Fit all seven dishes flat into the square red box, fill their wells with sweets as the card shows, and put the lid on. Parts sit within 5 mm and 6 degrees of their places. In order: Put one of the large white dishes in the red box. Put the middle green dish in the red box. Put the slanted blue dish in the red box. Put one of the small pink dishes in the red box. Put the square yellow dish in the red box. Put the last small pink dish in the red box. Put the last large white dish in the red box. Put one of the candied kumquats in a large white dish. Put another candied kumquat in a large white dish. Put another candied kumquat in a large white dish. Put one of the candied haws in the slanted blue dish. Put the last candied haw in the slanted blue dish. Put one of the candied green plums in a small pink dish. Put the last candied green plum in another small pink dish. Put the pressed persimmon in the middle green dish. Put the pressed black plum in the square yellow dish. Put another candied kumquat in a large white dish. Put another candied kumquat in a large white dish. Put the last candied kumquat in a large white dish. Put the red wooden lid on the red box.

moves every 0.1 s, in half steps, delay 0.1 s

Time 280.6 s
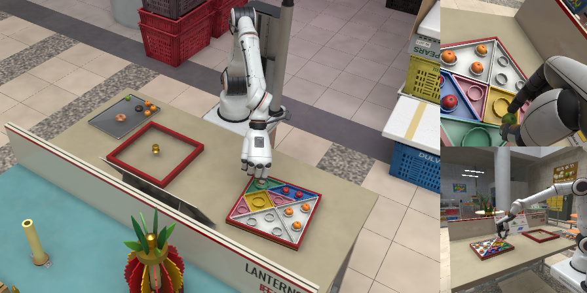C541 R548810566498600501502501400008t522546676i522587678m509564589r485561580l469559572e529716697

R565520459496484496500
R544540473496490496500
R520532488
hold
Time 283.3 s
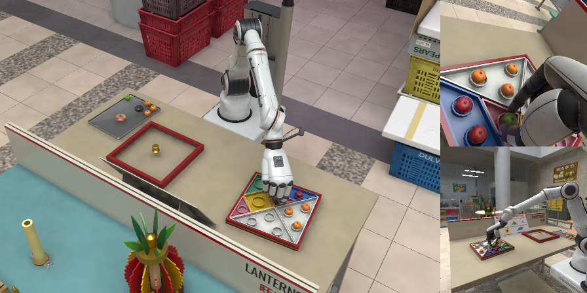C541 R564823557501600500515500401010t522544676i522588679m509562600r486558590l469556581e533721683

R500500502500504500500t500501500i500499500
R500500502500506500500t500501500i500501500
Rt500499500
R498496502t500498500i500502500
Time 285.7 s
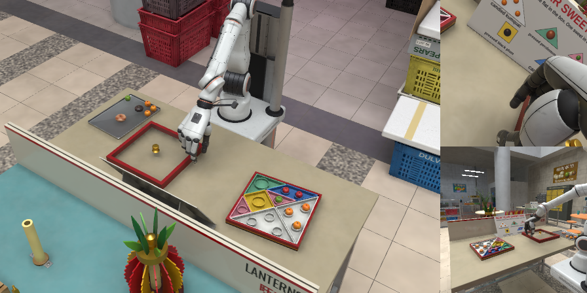C541 R485816608502600498447499415027t522533676i522601678m509562605r486557594l470555584e531715730

R407498589504526502500
R409498591504526502500
R411500593504526504500
R411500597504526504500
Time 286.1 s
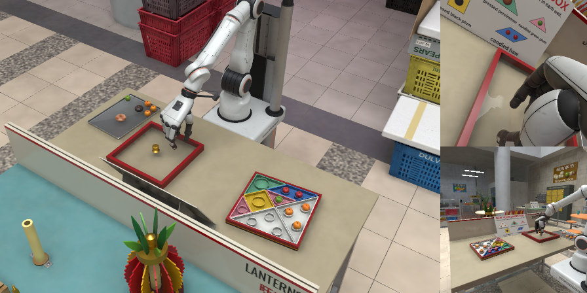C541 R465816627502600498431500427027t522533676i522601678m509562605r486557594l470555584e539716735

R414500599504526502500
R417498597504526502500
R416500601504528504500
R418500603504526504500
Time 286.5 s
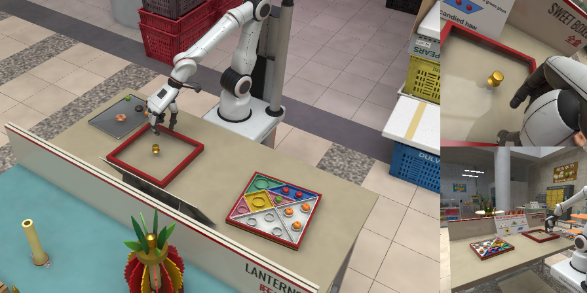C541 R446816648502600498419500442027t522533676i522601678m509562605r486557594l470555584e545717732

R422500603504526502500
R422498605504526502500
R426500607504526502500
R426500609504526502500
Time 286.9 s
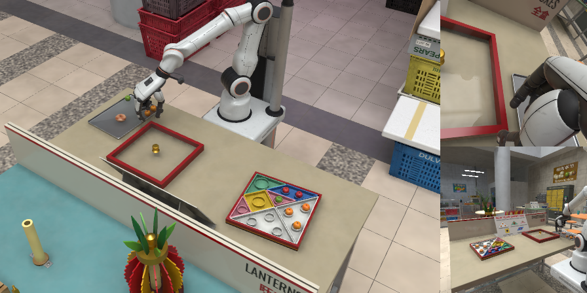C541 R429816669501600498409500458027t522533676i522601678m509562605r486557594l470555584e546716725

R430500607504524502500
R430500611504524502500
R432500611504526502500
R436500609504524504500
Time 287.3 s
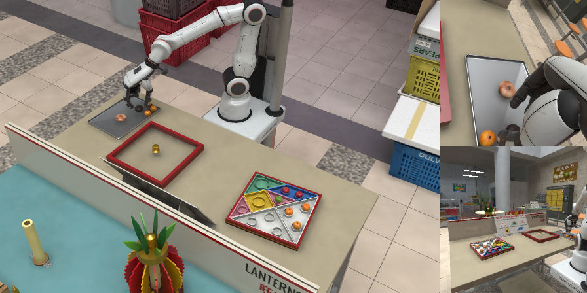C541 R413816693501600498403501475027t522533676i522601678m509562605r486557594l470555584e539714719

R440500605504522504500
R447502593504520502500
R463510567504514502500
R477518544504510502500
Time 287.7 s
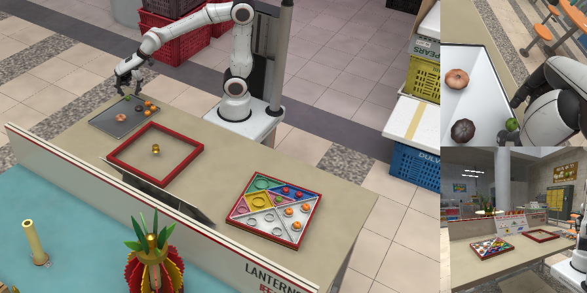C541 R400817714501600498400501492027t522533676i522601678m509562605r486557594l470555584e528714717

R490514520
R496504506504502502500
hold
hold
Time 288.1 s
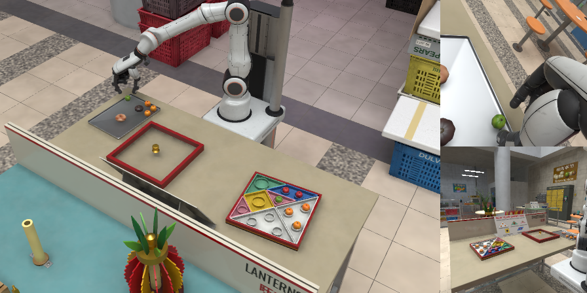C541 R397819720500600499400500496027t522533676i522601678m509562605r486557594l470555584e524714717

hold
hold
R502500498
hold
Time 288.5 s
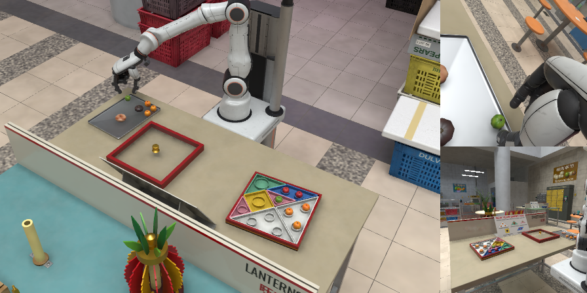C541 R397819720500600500400500496027t522533676i522601678m509562605r486557594l470555584e524714717

R502500498
hold
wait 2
R500508492t500505500i500495500
R498518484
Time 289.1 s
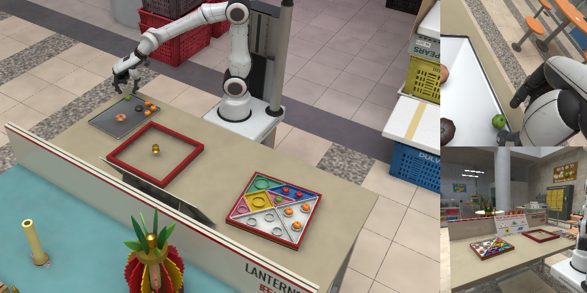C541 R397819720500600500400500496027t522533676i522601678m509562605r486557594l470555584e524714717

R500526488i499494500
R502526496t499503500i499494500
R500518498500500500500t500503500i500494500
R500510500t500503500i501493500
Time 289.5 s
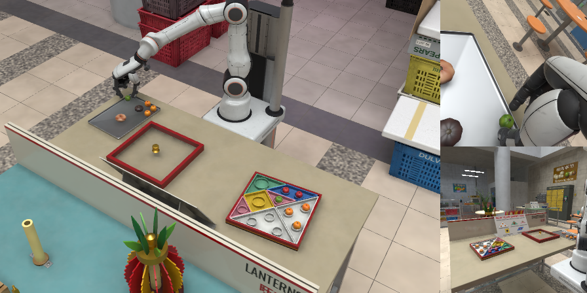C541 R397824718500600500400500496018t522539676i521594678m509562605r486557594l470555584e522714717

R500504500t500504500i501493500
R502502500t500504500i500493500
Rt500499500i500498499
Rt500503499i500495498m500500499
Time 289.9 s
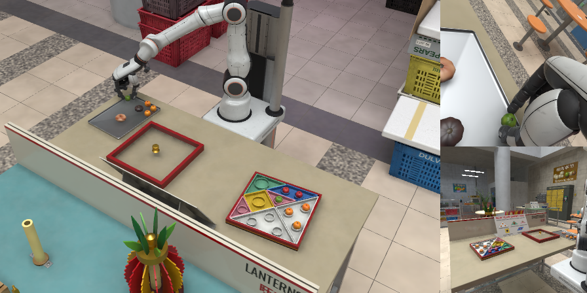C541 R397826718500600500400500496011t521542677i522587679m509562605r486557594l470555584e521714717

Rt500508498i501492497m500500496r500501496l500501497
Rt501511497i501491497m500499495r500500496l501500496
R500496500m500500495r500500496l501501496
R500492500m500500495r500500496l501501496
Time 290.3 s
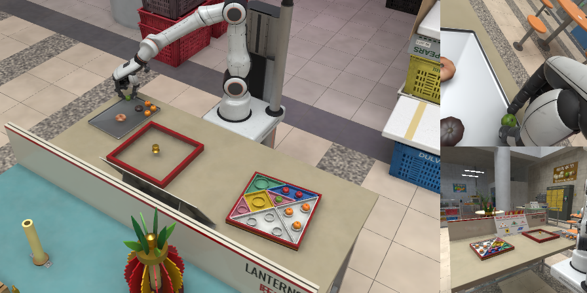C541 R397826718500600500400500496010t521542676i522584678m509562602r486557590l470556582e521714717

R500484500m500500496r500500496
R502476500i501492498m500500496r500501496l500501497
R502464500m500500496r500501496l500501497
R500458500
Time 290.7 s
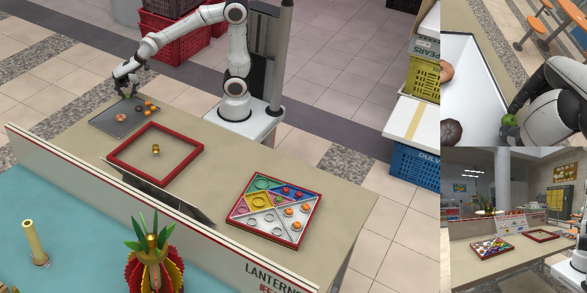C541 R397823718500600500400500496009t521543676i522584678m509562596r486557586l470557577e523714717

R500472500m500500496r499501496l500501497
R500490500
Rt501509498m500501496r499502498l500501498
hold
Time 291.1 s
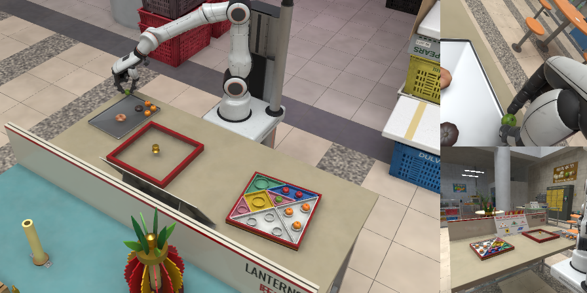C541 R397817718500600500400500496009t521543676i522585678m509562592r486558581l469558573e525714717

R502498496m500501498r500502499l500501499
R510494486500496500500
R520490470500492500500
R535492445500488500500
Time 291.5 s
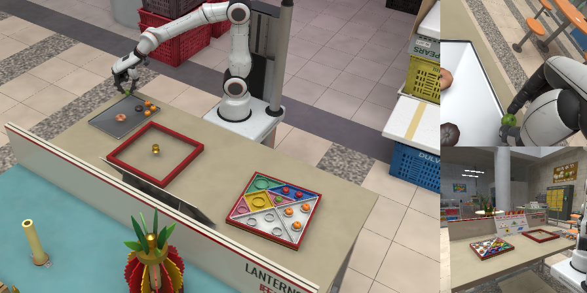C541 R398817716500600500400500495010t521543676i522585678m509564589r486560580l469560572e526713717

R549498425500482500500
R559500409500478500500
R564498399498476498500
R568498395498474498500
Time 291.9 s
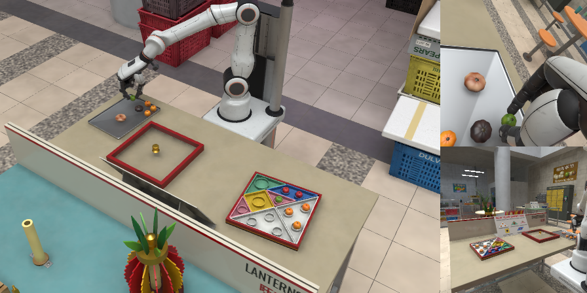C541 R407816701499600501401500483010t521543676i522585678m509564589r486560580l469560572e535714718

R570500393498472498500
R570500395498474498500
R568500399496474498500
R570500395496472498500
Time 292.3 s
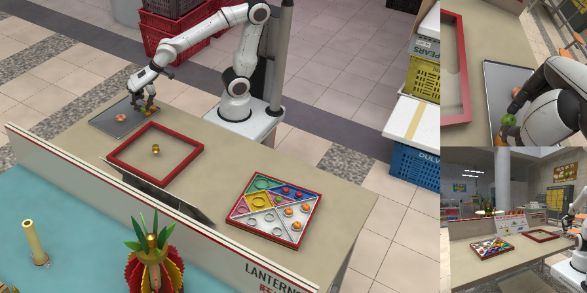C541 R422816679499600502407500465010t521543676i522585678m509564589r486560580l469560572e545716723

R570500395496474496500
R572500395496474496500
R574500397496474498500
R574500397496474498500
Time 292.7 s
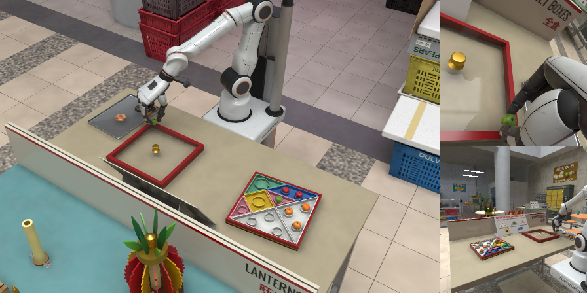C541 R438816657499600502415500447010t521543676i522585678m509564589r486560580l469560572e546717729

R572500399496472496500
R574500397498472496500
R576500397498474496500
R574500401496474496500
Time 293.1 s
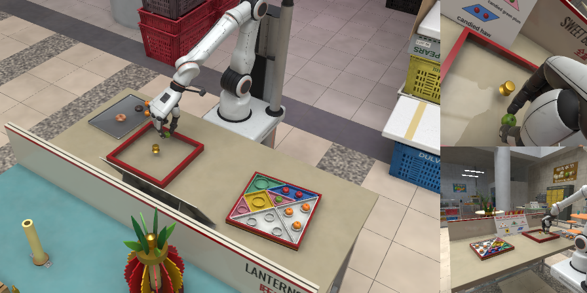C541 R454816635499600502428500431010t521543676i522585678m509564589r486560580l469560572e540716732

R574500401496474496500
R578500399496472498500
R578500401496472498500
R578500401496472496500
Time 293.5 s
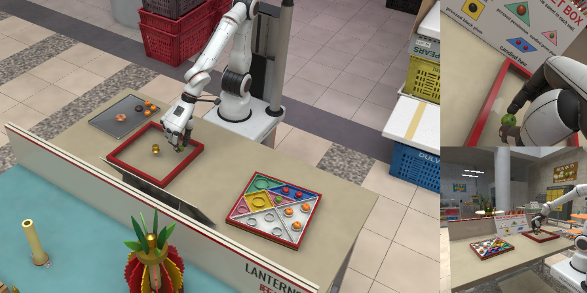C541 R470816614499600502442501418010t521543676i522585678m509564589r486560580l469560572e532714728

R576498401496474496500
R577500403496474496500
R579500403496474496500
R579498403496474496500
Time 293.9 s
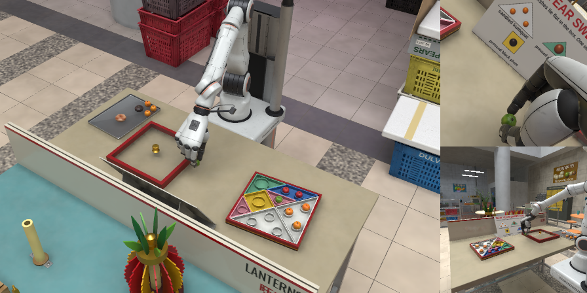C541 R487816593499600502460501409010t521543676i522585678m509564589r486560580l469560572e526714716

R581498403496472498500
R581498405496472498500
R581500407496474496500
R579498407496474496500
